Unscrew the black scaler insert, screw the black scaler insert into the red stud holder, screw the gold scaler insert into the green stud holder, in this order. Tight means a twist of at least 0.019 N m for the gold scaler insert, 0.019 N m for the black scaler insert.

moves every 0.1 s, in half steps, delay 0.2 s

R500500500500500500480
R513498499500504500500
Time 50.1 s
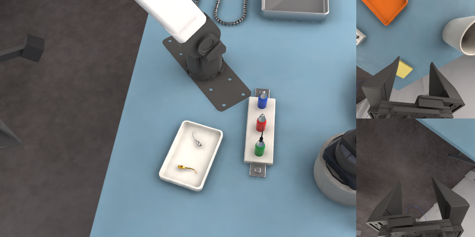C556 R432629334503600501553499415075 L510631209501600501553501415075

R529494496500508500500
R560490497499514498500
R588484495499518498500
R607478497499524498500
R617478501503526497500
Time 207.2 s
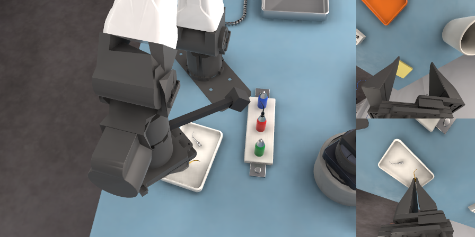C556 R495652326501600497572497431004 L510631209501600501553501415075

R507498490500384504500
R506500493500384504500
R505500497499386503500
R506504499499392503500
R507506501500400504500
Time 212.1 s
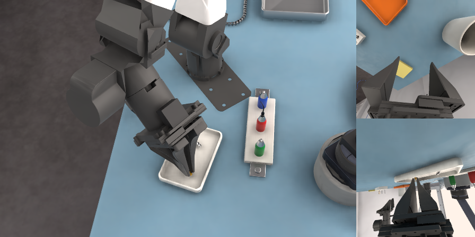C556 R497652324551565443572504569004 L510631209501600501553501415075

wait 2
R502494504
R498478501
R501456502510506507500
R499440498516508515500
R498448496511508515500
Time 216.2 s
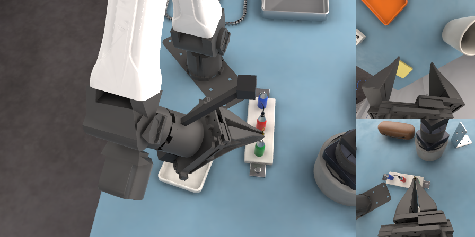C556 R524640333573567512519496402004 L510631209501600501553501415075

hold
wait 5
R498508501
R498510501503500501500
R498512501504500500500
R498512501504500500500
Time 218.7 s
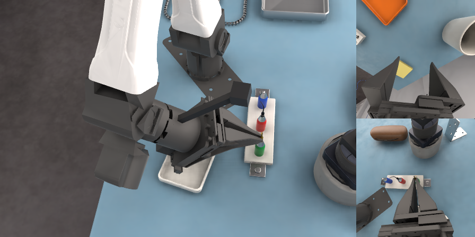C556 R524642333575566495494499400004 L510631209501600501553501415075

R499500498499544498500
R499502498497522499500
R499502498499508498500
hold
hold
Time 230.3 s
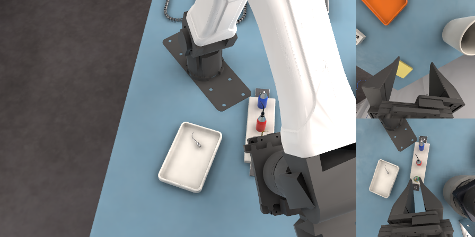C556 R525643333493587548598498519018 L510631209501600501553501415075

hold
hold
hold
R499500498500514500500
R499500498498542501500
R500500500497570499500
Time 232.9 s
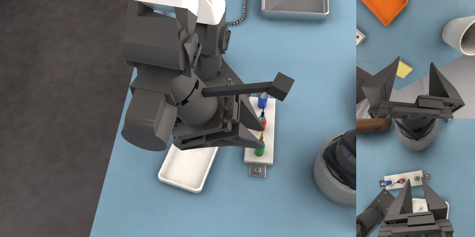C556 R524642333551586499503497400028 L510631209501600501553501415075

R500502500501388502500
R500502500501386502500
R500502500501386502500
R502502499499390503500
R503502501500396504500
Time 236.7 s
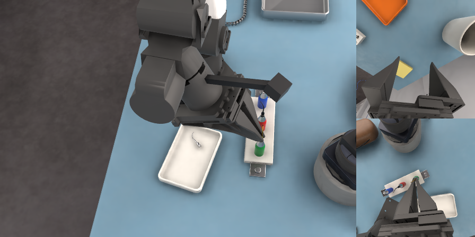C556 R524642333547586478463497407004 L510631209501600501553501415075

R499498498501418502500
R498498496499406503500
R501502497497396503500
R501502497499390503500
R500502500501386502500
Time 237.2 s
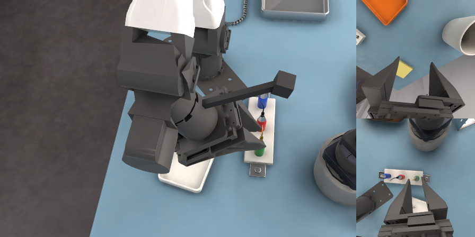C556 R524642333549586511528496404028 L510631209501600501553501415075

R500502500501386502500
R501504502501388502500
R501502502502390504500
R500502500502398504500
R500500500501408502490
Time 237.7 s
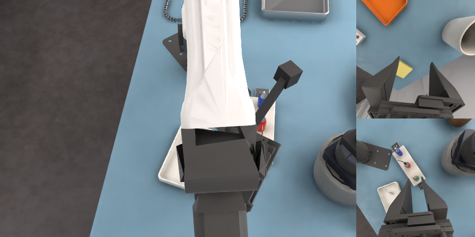C556 R525642333521587545593497463028 L510631209501600501553501415075

R500500500501416502500
R500500500501438502500
R499500498501466502500
hold
R501500497
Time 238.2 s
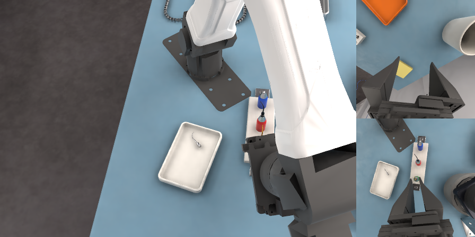C556 R525642333493587548598498518018 L510631209501600501553501415075

hold
hold
R499500498501496502482
hold
hold
R499500498502498499500
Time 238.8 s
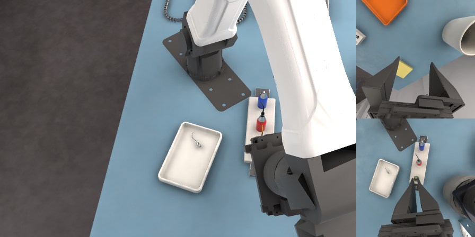C556 R525642333492587548598498520004 L510631209501600501553501415075

R499500498502502499500
R499500498500528500500
R499500498500556500500
R499500498499580498500
R499498498497590497500
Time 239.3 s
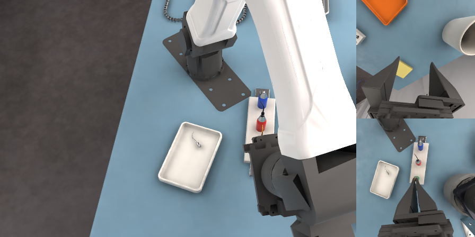C556 R525642333500587550600498504004 L510631209501600501553501415075

R499498498497600497500
R498498496499608498500
R498498496499612498500
R498498496499612498500
R498498496497612497500
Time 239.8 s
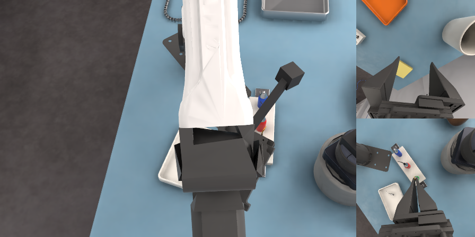C556 R524642333536587534571498430004 L510631209501600501553501415075

R498498496498610496500
R498498496498604496500
R498498496498598496500
R499498498497586499500
R500500500497572499500
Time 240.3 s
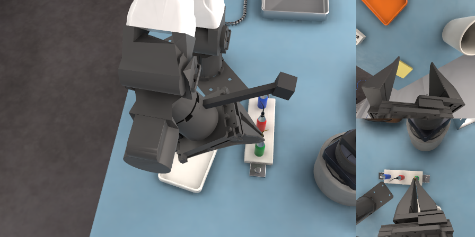C556 R524642333550586495493498400004 L510631209501600501553501415075

R500500500499546498500
R500502500499516498524
R499500498499480498500
R500498500499450498500
R500496496500424500500
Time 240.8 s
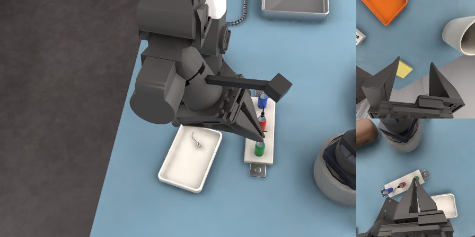C556 R524642333547586480466497406025 L510631209501600501553501415075

R500496496499410503500
R498500496497400503500
R500502500499392503500
R500502500499388503500
R502502499501386502500
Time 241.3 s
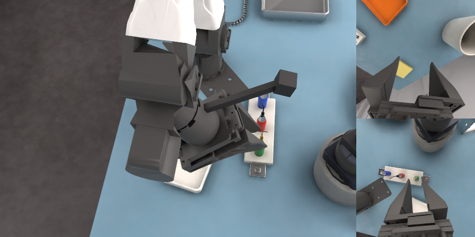C556 R524642333548586515537496407028 L510631208501600501553501415075

R502502499501386502500
R500502500502388504500
R501502502502394504500
R500502500501402502490
R502502499501412502500
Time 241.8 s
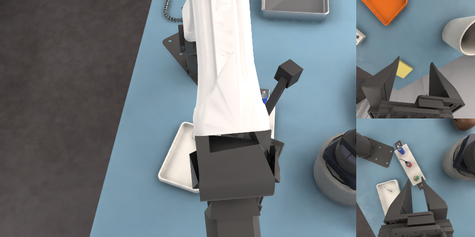C556 R525642333517587546595497470028 L510631209501600501553501415075

R501500497501424502500
R502500499501452502500
R499500498
hold
hold
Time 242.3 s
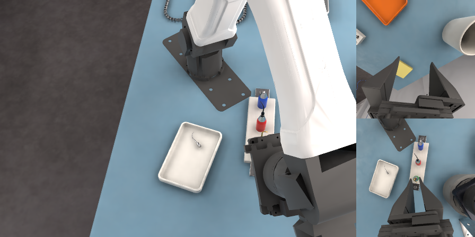C556 R525643333493587548598498519018 L510631209501600501553501415075

hold
R499500498501496502482
hold
hold
R499500498502498499500
R499500498502518499500
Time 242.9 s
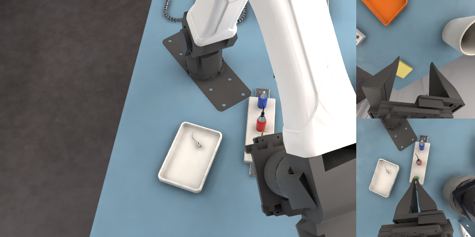C556 R525643333492588548598498520004 L510631209501600501553501415075

R500500500500554500500
R500500500499588498500
R500500500498608496500
R500500500498616496500
R499498498501622497500
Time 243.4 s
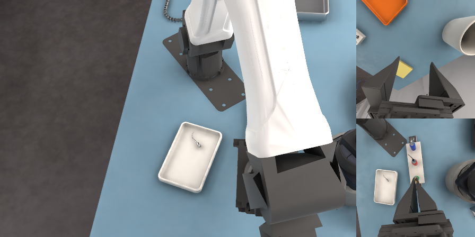C556 R525642333515587546596498473004 L510631209501600501553501415075

R499498498501628497500
R499498498500632496500
R499498498498628496500
R499498498498620496500
R499498498498608496500
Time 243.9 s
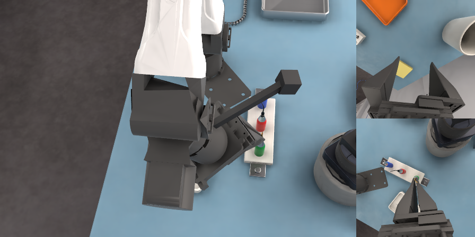C556 R524642333549587511527497404004 L510631209501600501553501415075

R502500499498594496500
R502500499498570496500
hold
R502502499500500496524
R501500497501464497500
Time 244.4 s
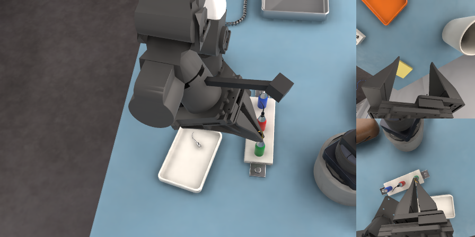C556 R524642333546586478462496407004 L510631209501600501553501415075

R502498499499436498500
R500496496498418501500
R500496496496406502500
R501500497497394503500
R502502499499390503500
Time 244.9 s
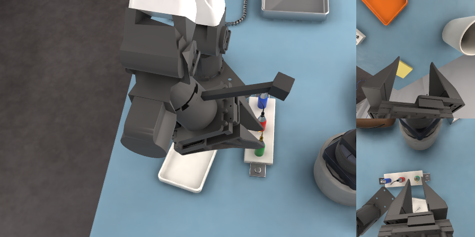C556 R524642333551586503511497401028 L510631208501600501553501415075

R500502500501388502500
R500502500502386504500
R500502500502386504500
R500502500501390502500
R500502500501396502500
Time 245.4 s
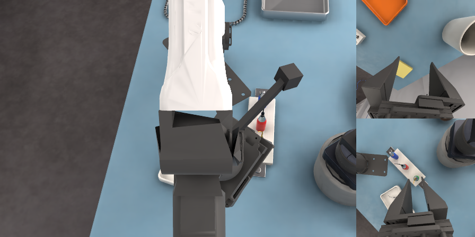C556 R525642333528587540585497447028 L510631209501600501553501415075

R500500500501408502490
R500500500501418502500
R499500498501438502500
R499500498501464502500
hold
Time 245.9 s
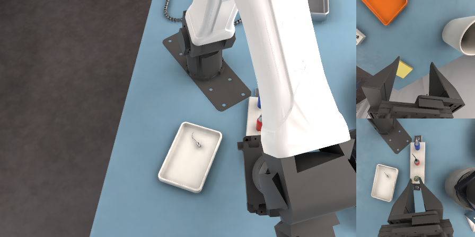C556 R525643333495587548599498515018 L510631209501600501553501415075

hold
hold
hold
R499500498503498501482
hold
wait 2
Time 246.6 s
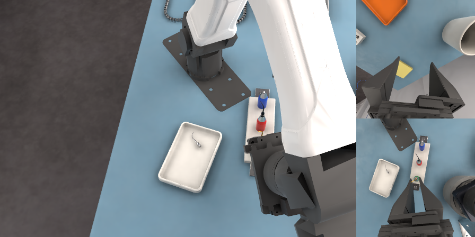C556 R525642333493587548598498520004 L510631209501600501553501415075

R497500499500514500500
R499500498498542501500
R499500498498572501500
R499500498497588499500
R499500498498596496500
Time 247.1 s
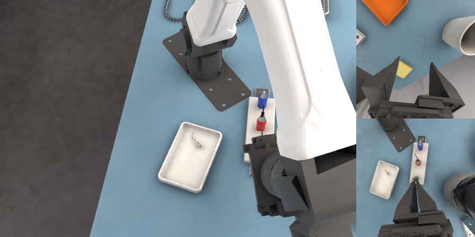C556 R525642333500587549600498504004 L510631209501600501553501415075

R499500498498602496500
R498500496499608498500
R498500496499612498500
R498500496499612498500
R498500496497612497500
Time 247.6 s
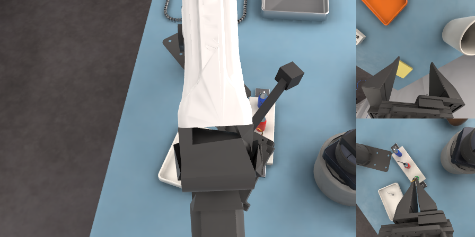C556 R524642333537587534571498430004 L510631209501600501553501415075

R498498496497606497500
R498498496498600496500
R498500496498592496500
R499500498499580498500
R500502500499558498500
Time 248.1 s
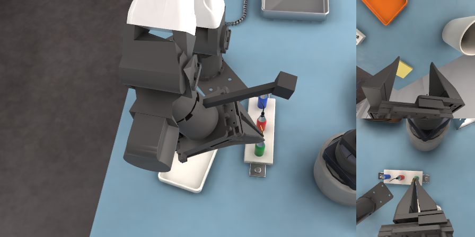C556 R524642333550586494493497400004 L510631209501600501553501415075

R500502500499532498500
R500502500499498498524
R499500498500464500500
R500500500500434500500
R500498496498416501500
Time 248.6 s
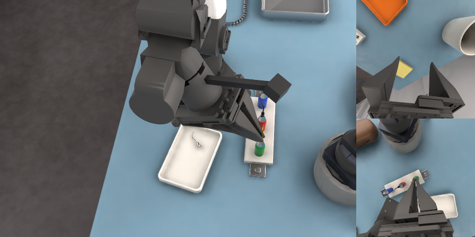C556 R524642333547586480466497406017 L510631209501600501553501415075

R500498496497406503500
R501500497497396503500
R500502500499390503500
R500504500501386502500
R500502500502386504500
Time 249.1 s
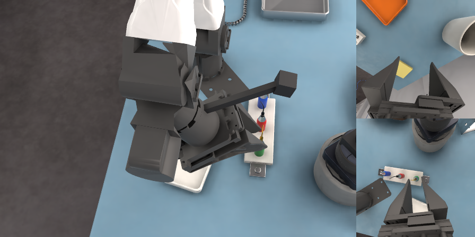C556 R524642333548586515536496407028 L510631209501600501553501415075

R500502500500388504500
R501500502501390502500
R501502502501398502500
R500500500501408502490
R500500500501416502500
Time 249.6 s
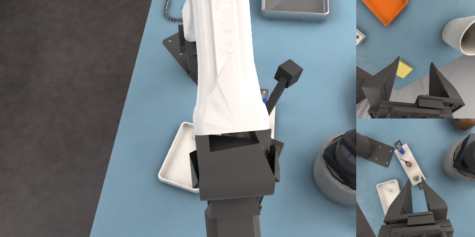C556 R525642333517587546596497471028 L510631209501600501553501415075

R499500498501438502500
R499500498501466502500
hold
hold
R499500498
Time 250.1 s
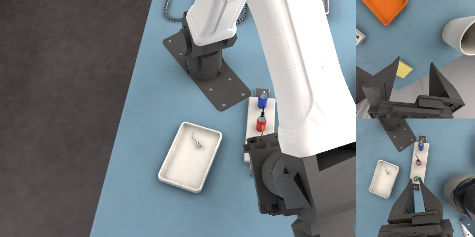C556 R525642333493587548598498519018 L510631209501600501553501415075

hold
hold
R499500498503496501482
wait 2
R499500498501498502500
R499500498500514500500
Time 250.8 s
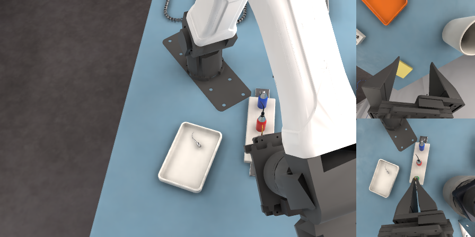C556 R525642333492587548598497520004 L510631209501600501553501415075

R499500498498542501500
R500500500497570499500
R499500498497588499500
R499500498499596498500
R499500498499602498500
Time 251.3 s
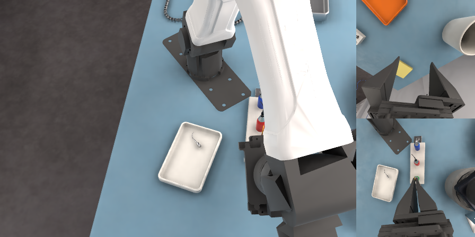C556 R525642333507587548599498490004 L510631209501600501553501415075

R498500496498610496500
R498500496498612496500
R498500496499612498500
R498498496499612498500
R498498496498608496500
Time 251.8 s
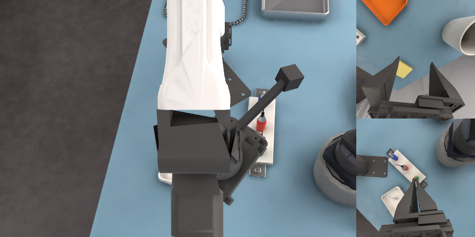C556 R524642333545586523550498413004 L510631209501600501553501415075

R498498496498602496500
R498498496498592496500
R499500498497580499500
R500500500497558499500
R500502500499532498500
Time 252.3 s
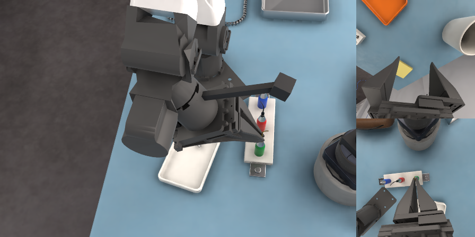C556 R524642333549586487480497402004 L510631209501600501553501415075

R500502500499498498524
R499500498500464500500
R499498498500436500500
R497496495498418501500
R498500496496406502500
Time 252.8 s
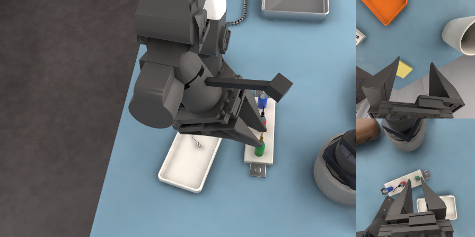C556 R524643333549586486476498403028 L510631209501600501553501415075

R501502497497396503500
R502504499499390503500
R500502500502386504500
R500502500502384504500
R500502500501386502500
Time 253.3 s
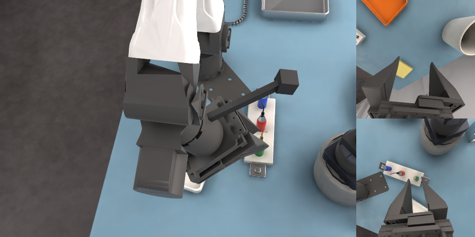C556 R524642333544586523552496415028 L510631209501600501553501415075

R501502502501392502500
R501502502501398502500
R500500500501406502490
R499500498501416502500
R500500500501438502500
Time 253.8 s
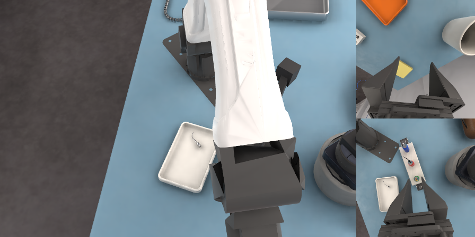C556 R525643333509587548599497486027 L510631209501600501553501415075

R500500500501466502500
hold
hold
hold
hold
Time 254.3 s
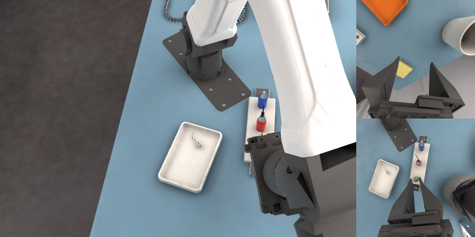C556 R525643333493587548598498519018 L510631209501600501553501415075

R498500496501496502482
hold
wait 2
R499500498500514500500
R499500498500542500500
R501500497499572498500
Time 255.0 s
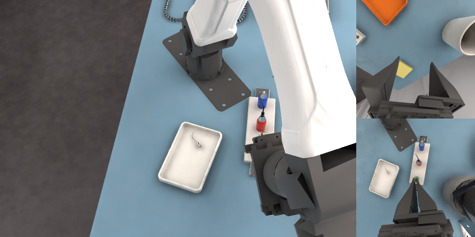C556 R525643333493587548598498519004 L510631209501600501553501415075

R500500496499588498500
R500500496497596499500
R498500496497602499500
R498500496497610497500
R498500496497612497500
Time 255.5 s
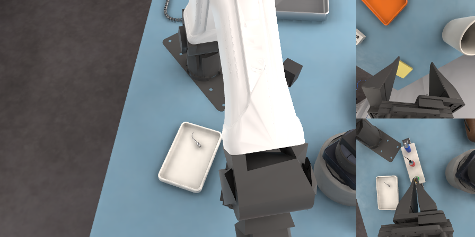C556 R525642333522587545591498459004 L510631209501600501553501415075

R497498495499614498500
R497498495499612498500
R496498495498608496500
R497498495497600497500
R498498496497590499500
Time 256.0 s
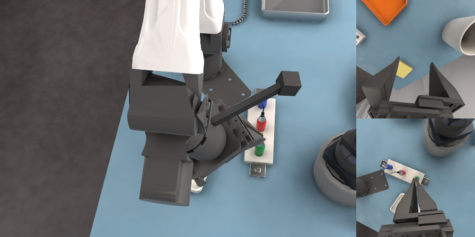C556 R524642333550586511524498403004 L510631209501600501553501415075

R499500498497578499500
R500500500497558499500
R500502500499532498500
R500500500499498498524
R497498499499464498500
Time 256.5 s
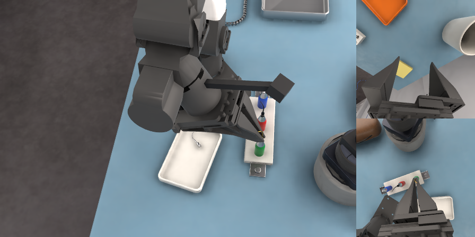C556 R524642333546586478463497407004 L510631209501600501553501415075

R499496498500436500500
R498496496498418501500
R498498496497406503500
R499502498499396503500
R502502499499390503500
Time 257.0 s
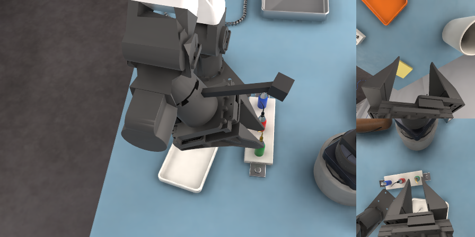C556 R524642333551586499503497400028 L510631209501600501553501415075

R502504499501386502500
R500502500502386504500
R500502500502386504500
R500502500501392502500
R501502502501398502500
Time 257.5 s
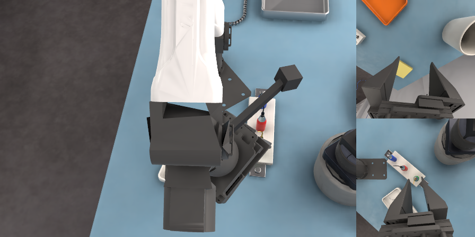C556 R524642333532587538580497440028 L510631209501600501553501415075

R500500500501408502490
R500500500501416502500
R499500498501438502500
R500500500501464502500
hold
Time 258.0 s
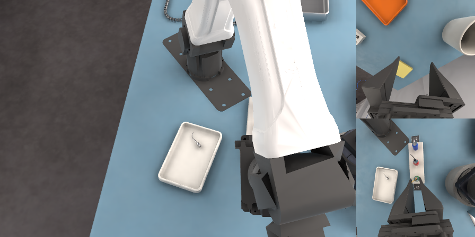C556 R525643333497587549599498511018 L510631209501600501553501415075

hold
hold
hold
R498500496501498502482
hold
R499500498
